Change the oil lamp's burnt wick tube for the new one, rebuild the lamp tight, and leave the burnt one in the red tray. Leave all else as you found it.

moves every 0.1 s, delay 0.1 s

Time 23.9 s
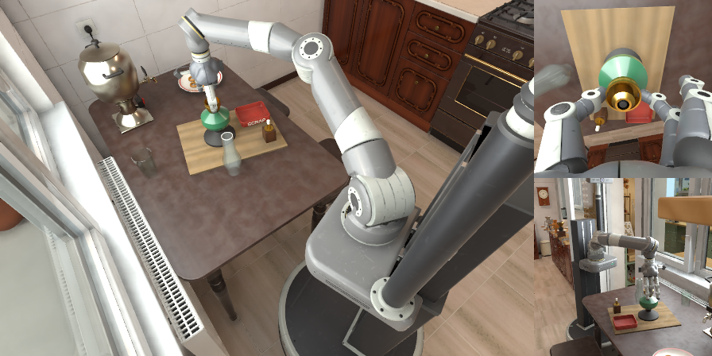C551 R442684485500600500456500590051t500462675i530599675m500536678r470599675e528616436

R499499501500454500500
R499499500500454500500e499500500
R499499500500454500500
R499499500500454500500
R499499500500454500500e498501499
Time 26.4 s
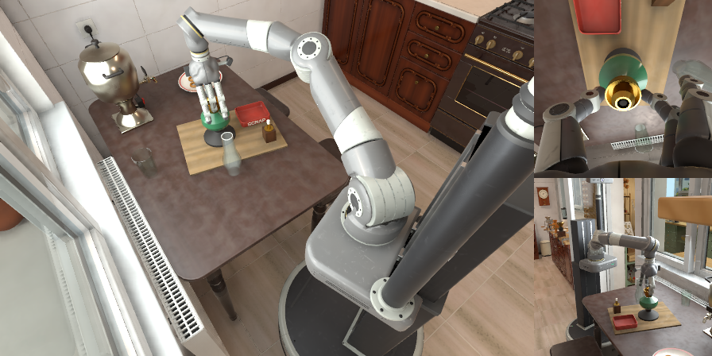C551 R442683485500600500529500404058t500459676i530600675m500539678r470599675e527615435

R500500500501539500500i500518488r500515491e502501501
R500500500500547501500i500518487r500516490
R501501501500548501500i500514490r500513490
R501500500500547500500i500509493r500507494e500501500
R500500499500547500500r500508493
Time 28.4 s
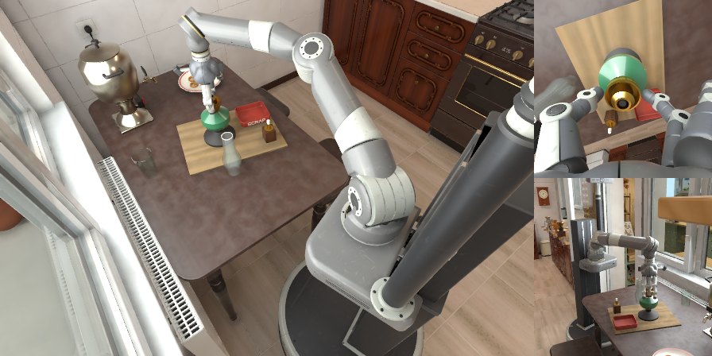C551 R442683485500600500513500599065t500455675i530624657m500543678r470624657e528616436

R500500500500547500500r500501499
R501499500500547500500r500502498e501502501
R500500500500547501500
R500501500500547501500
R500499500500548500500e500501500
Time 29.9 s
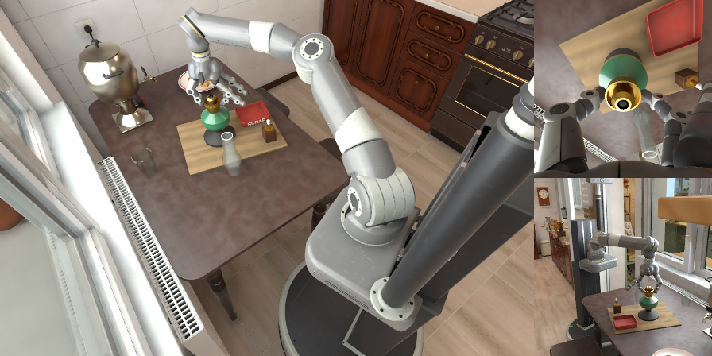C551 R442683485500600500600500497054t500460675i530623658m500538678r470622660e528617436

R500499500500461500500t500530490i500493506m500455481r500493506e500500500
R500499500500454500500i500492506m500456482r500492506
R500499500500453500500t500532490i500492506m500453481r500492506e500500500
R500499500501453500500i500492506r500492505
R500499500500453500500i500492505r500493505
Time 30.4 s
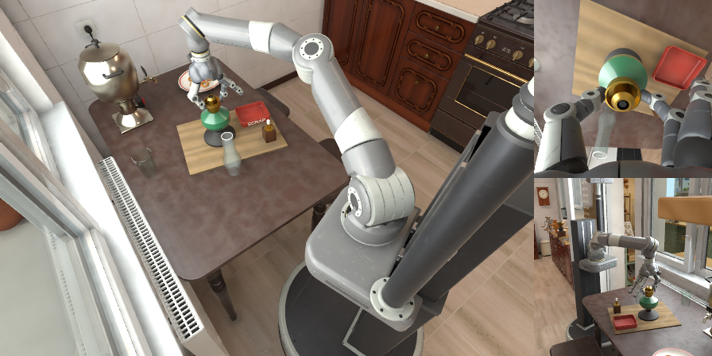C551 R442683485500600500569500573051t500462675i530611668m500536677r470610668e528616436

R500499500500453500500i500494504r500493504e499501500
R500499500500453500500
R500499500500453500500i500496502
R500499500500453500500i500497501r500496502e499500500
R500499500500453500500i500497501r500495502
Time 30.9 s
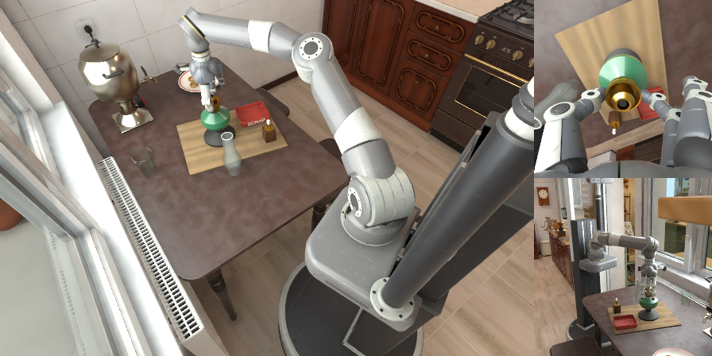C551 R442683485500600500483500599051t500462675i530603673m500536677r470603673e528616436

R500499500500453500500i500496502r500495502
R500499500500453500500i500494503r500496502e499500500
R500499500500453500500r500496502
R500499500500453500500
R500499500501453499500i500497501e498501500
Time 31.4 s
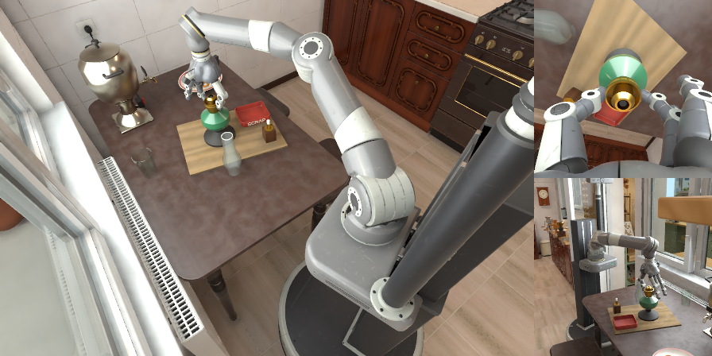C551 R442683485500600500412500547051t500462675i530597676m500536677r470595676e528615435

R500499500500453499500
R500499500500453500500
R500499500500453500500
R500499500500453500500e498501501
R499499500500453499500
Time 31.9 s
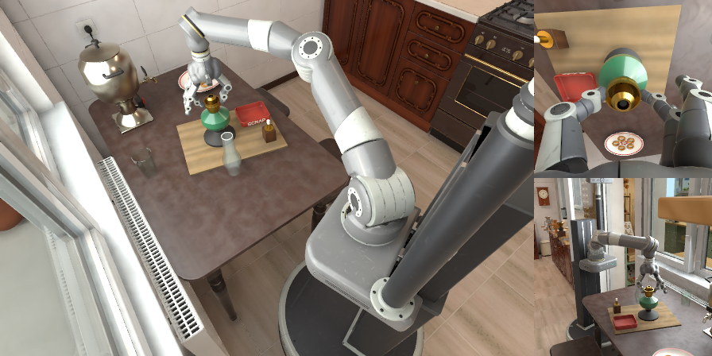C551 R442683485500600500409500458051t500462675i530594676m500536677r470595676e527615435

R500499500500452500500
R499499500500453500500e500500500
R499499500501453500500
R500499500501453500500
R500499500500453499500e499501499
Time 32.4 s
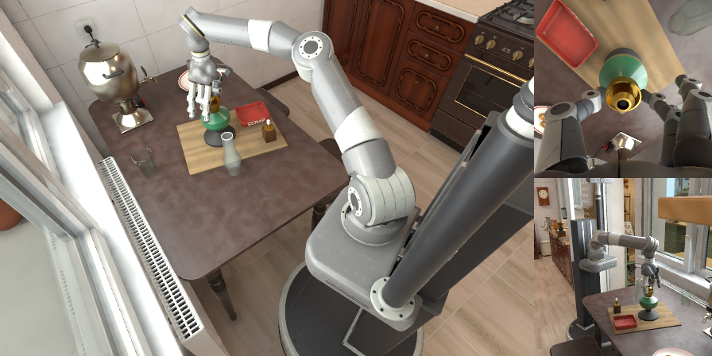C551 R442683485500600500479500402051t500462675i530594676m500536677r470595676e528614435

R499499500500466499500
R499499500500485500500
hold
hold
Rt500522494m500465489
R500499500501500500500t500507499m500489498
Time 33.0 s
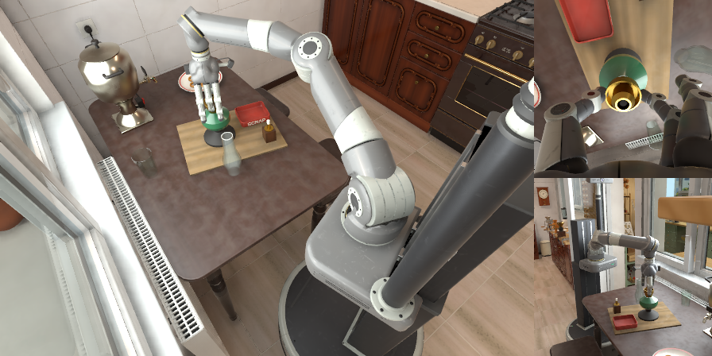C551 R442683485500600500511500401052t500462675i530594676m500537678r470595676e527615435

R500499500501499500500t500499500m500501500
R500499500500499500500t500498500m500502500
Rt500497500m500502500
R500500499500503500500t500496500i500502499m500503500r500502499
R500500499500520500500t500494500i500515492m500504500r500516492
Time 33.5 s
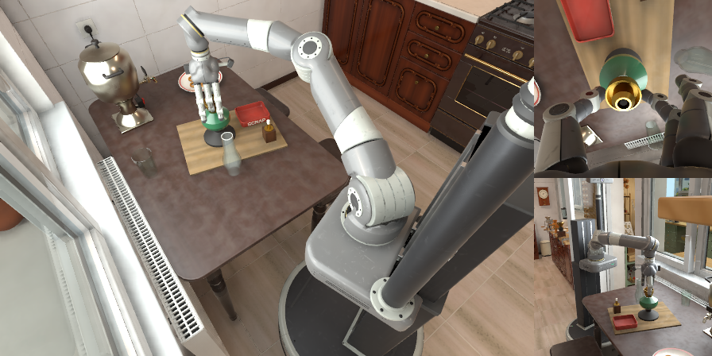C551 R442682485500600500510500401059t500458676i530595676m500540678r470595676e527615435

R500500500500539500500t500496500i500520489r500520488
R500500500500547500500i500520488r500520487e500502501
R500500500500547500500i500515489r500511491
R500500500500547500500i500510492r500510492
R500500500500548500500r500509492e501501500
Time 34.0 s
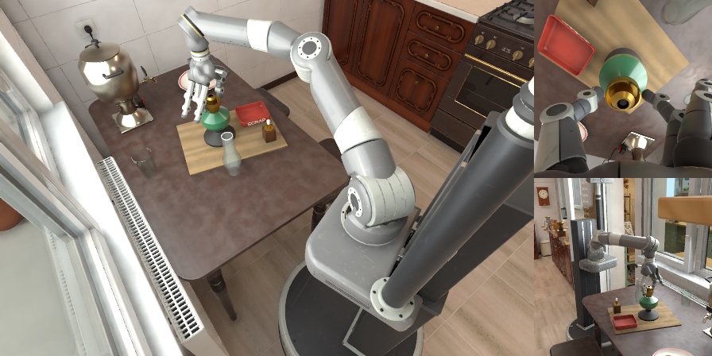C551 R442682485500600500432500427066t500455676i530620661m500543678r470617663e527615435

R500500500501548500500i500505496r500508493
R500500500500547500500r500505496e502503501
R500499499500547501500
R501500500500547500500i500502498
R501500500500547500500
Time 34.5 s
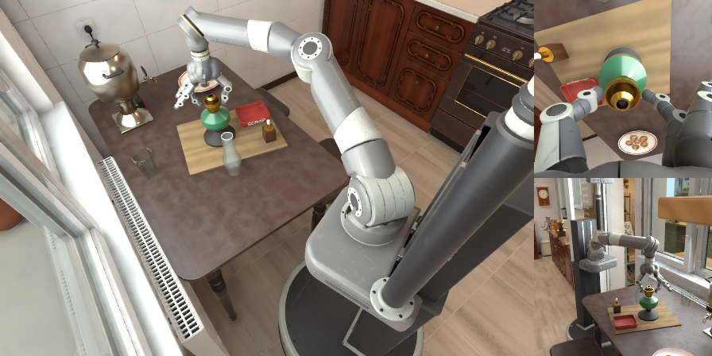C551 R442682485500600500401500511066t500455676i530623659m500543678r470624657e527615435

R499500500500547500500e501502500
R500500500500548501500
R500500500500548501500
R500500500500547500500e501502501
R500500499500547500500i500503497
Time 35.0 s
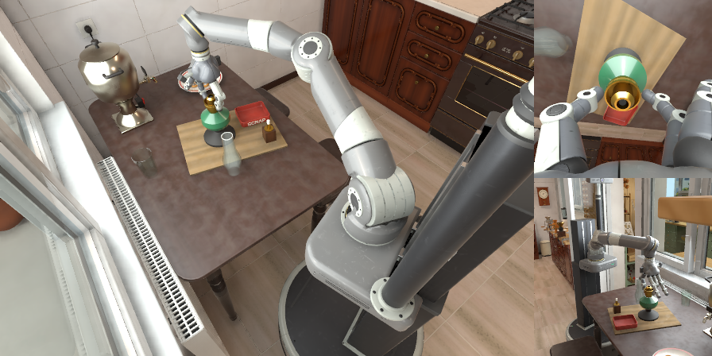C551 R442682485500600500449500586066t500455676i530623659m500543678r470625657e527615435

R501500500500547500500
R501499500500547501500e502502502
R499500500500547501500
R500501500500547500500
R500499499500548500500e500500500
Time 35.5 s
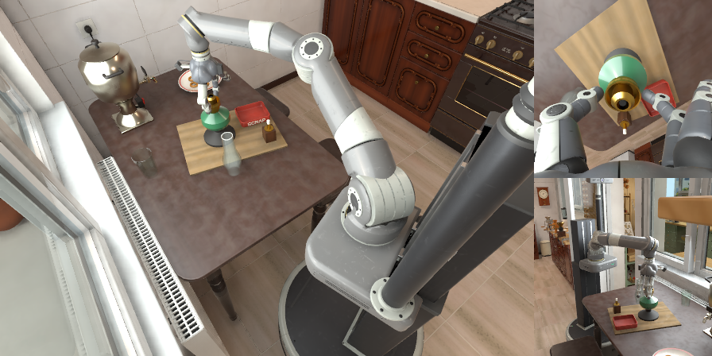C551 R442683485500600500539500592066t500455676i530622659m500543678r470625657e528616436

R500499499500548500500
R500500501500547500500
R500500500500547500500e502502501
R500500499500547501500
R501500500500547500500
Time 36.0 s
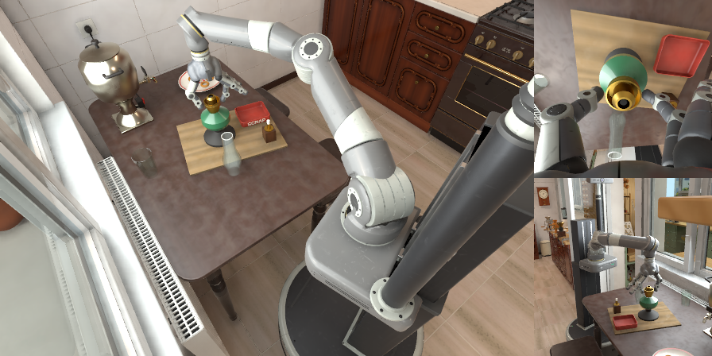C551 R442683485500600500597500524066t500455676i530622659m500543678r470625657e528616436

R500499500500534500500
R499500500500515500500e502502500
hold
hold
hold
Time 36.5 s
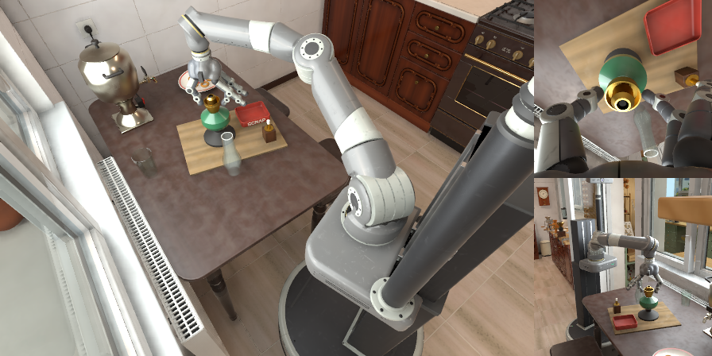C551 R442683485500600500600500492066t500455676i530622659m500543678r470625657e528616436

hold
R500500500500499500500t500505500i500502498m500495500
Rt500503500m500498500
R500499499500499500500t500508499i500501499m500487498r500497502
R500499500500496500500t500503500i500503497m500497500r500500499
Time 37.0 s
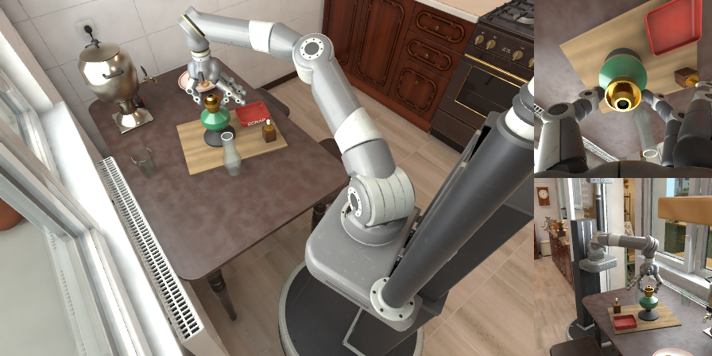C551 R442682485500600500600500494057t500458675i530621660m500539678r470624658e528616436

R500500500500479500500t500504500m500501500r500501499
R499500500500461500500t500509499i500502498m500486498r500500501e501500499
R500500500500454500500t500520495i500499501m500467490r500496504
R501499500500453500500t500530490i500495504m500452480r500493506
R500499500500453500500t500530490i500493505r500492506e500500500
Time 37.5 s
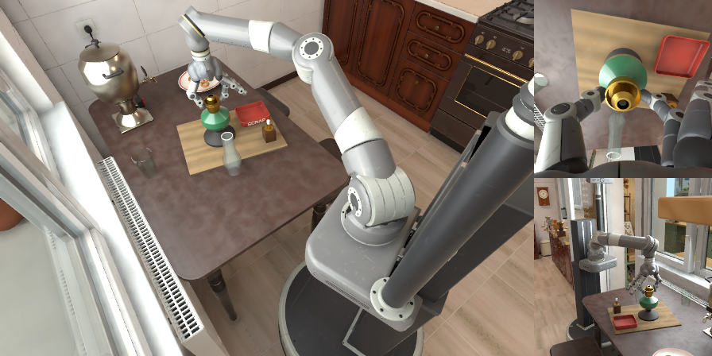C551 R442682485500600500581500558052t500461675i530618663m500536678r470621661e528615436

R500499500500453500500t500532490i500492506m500452480r500492506
R500499500500452500500i500492505r500492506
R500499500500453500500i500492505r500492505e500501500
R500499500500453500500i500493504m500453480r500492505
R500499500500453500500t500531490i500492504r500492505
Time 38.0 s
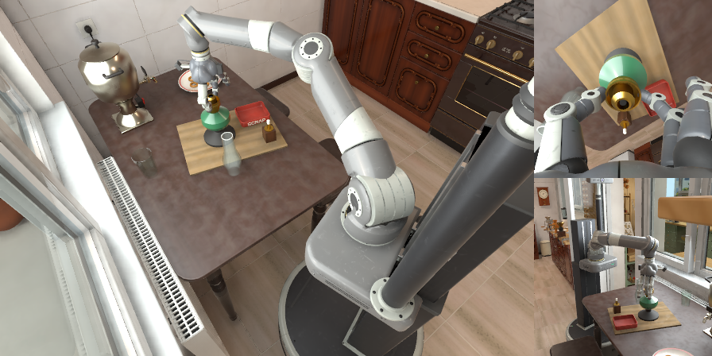C551 R442682485500600500502500600051t500462675i530606671m500536678r470608669e528616436

R500499500500453500500i500493504r500492505e499500500
R500499500500453500500i500493503r500492505
R500499500500453500500
R500499500500453500500i500496502e499500499
R500499500500453500500
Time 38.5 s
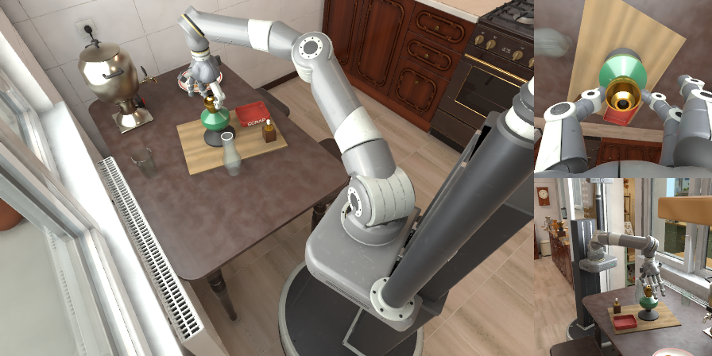C551 R442682485500600500422500562051t500462675i530597675m500536678r470598675e527615435

R500499500500453500500e499500500
R500499500500453499500
R500499500500453500500
R500499500500453500500e501500500
R500499500501453500500
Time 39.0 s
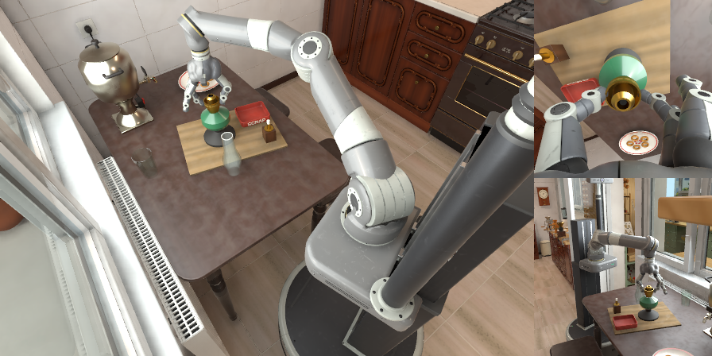C551 R442682485500600500403500475051t500462675i530595676m500536678r470598676e527615435

R500499500500453500500
R500499500500452499500e497501499
R499499500500453499500
R500499499500453500500
R500499499501453500500e502500501
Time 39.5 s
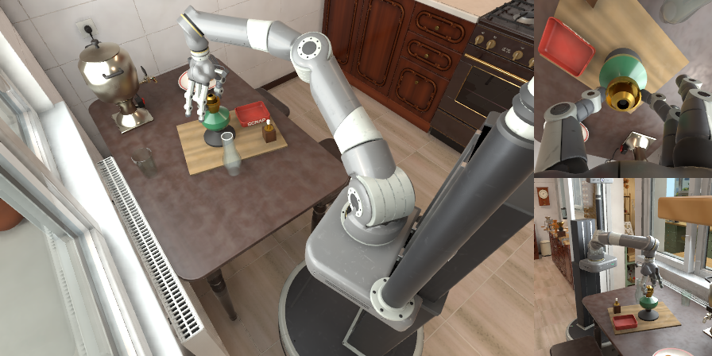C551 R442682485500600500461500408051t500462675i530595676m500536678r470598676e527614435

R500499500501453500500
R500499500500466500500
R500499500500485500500
hold
hold
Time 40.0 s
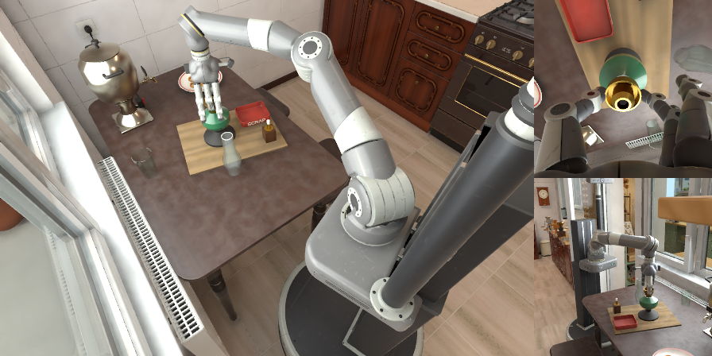C551 R442682485500600500511500401051t500462675i530595676m500536678r470598676e527614435

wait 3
R500498499
hold
hold
Rt500522494m500465488
Rt500507499m500489498
R500499500500499500500t500499500m500501500
R500499500t500498500m500502500
Rt500497500m500503500
R500499500500502500500t500496500i500502499m500504500r500502499
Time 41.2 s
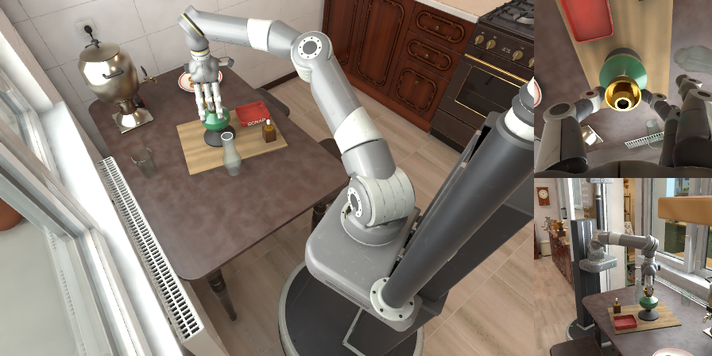C551 R442682485500600500511500401057t500459676i530595676m500539678r470598676e527614435

R500500500500519500500t500495500i500515492m500504500r500514492
R500500500500539500500i500520488r500519487e501501501
R500500499500547500500t500498500i500520487r500517488
R500500500500548500500i500514490r500513490
R500500500500547500500i500510492r500509493e500502501
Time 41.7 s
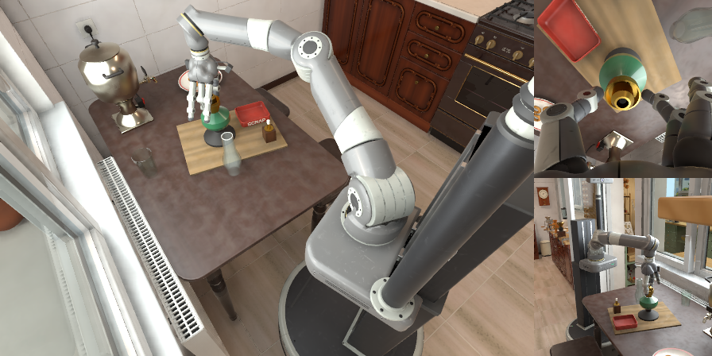C551 R442682485500600500454500411065t500455676i530617664m500543678r470617663e527614435

R500500500500547500500
R501500500500547500500r500502498
R500500500500547500500i500503497e501501500
R500500500500547500500r500501499
R501500500500548500500i500504496r500503497
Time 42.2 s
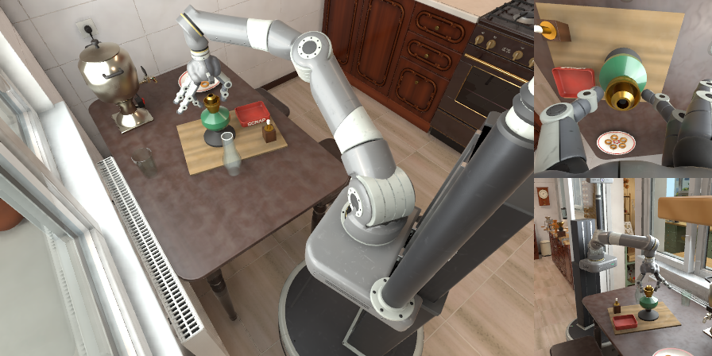C551 R442682485500600500401500483065t500455676i530622660m500543678r470622659e527615435

R500500499500547500500e502502501
R500499499500547501500
R500500500500547501500
R501500500500547500500e500502501
R500500500500547500500
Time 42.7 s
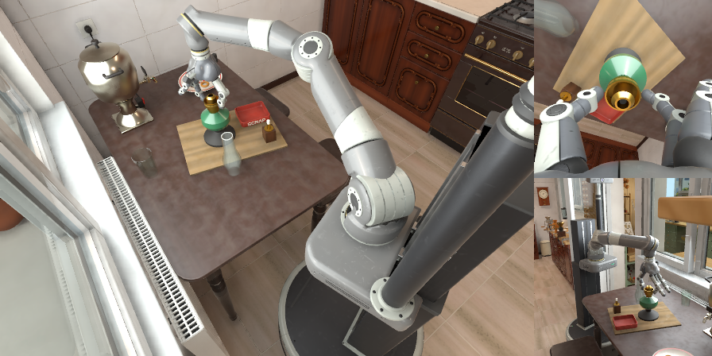C551 R442681485500600500427500569065t500455676i530622660m500543678r470622659e527615435

R500500501500547500500
R500499500500548500500e501501500
R500500499500548501500
R500501500500547501500
R501500500500547500500e501502501
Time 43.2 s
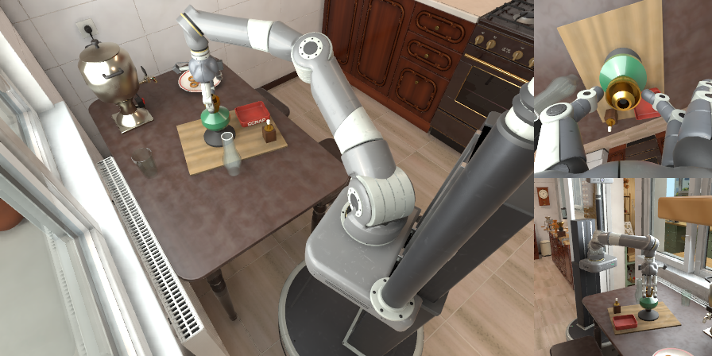C551 R442682485500600500512500599065t500455676i530622660m500543678r470622659e528615435

R500500500500547500500
R500500500500547500500
R500499500500547500500e500502501
R500500499500547500500
R500501500500547500500
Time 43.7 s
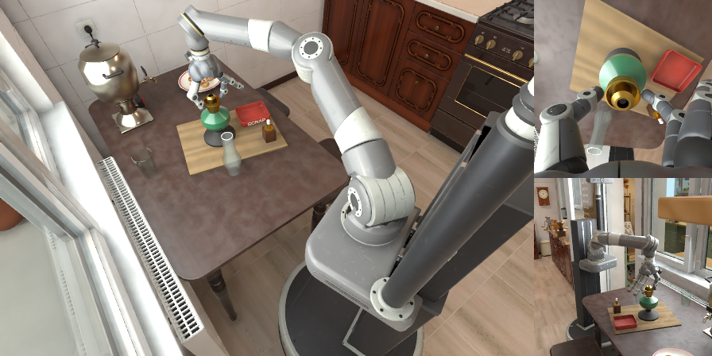C551 R442682485500600500586500550065t500455676i530622660m500543678r470622659e528616436

R500499500500547501500
R500499500501534500500e502501501
R500500500500515500500
R499501500500503500500
hold
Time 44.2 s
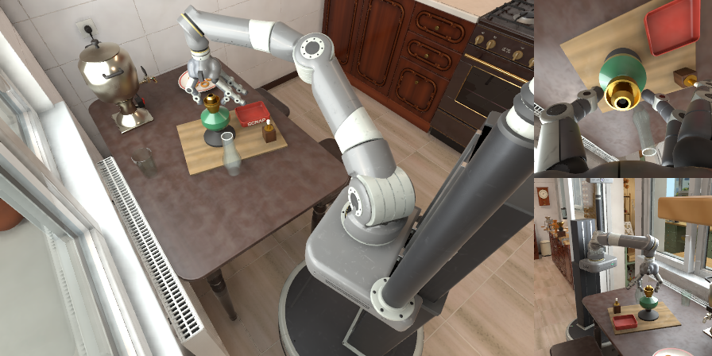C551 R442682485500600500600500493065t500455676i530622660m500543678r470622659e528616436

Rt500501500i500503497m500499500r500503497
Rt500509500m500491500
R500499500500499500500t500504500i500502498m500494499r500502498
Rt500515497i500500499m500478495r500499500
R500500500500499500500t500503499i500504497m500494499r500503497
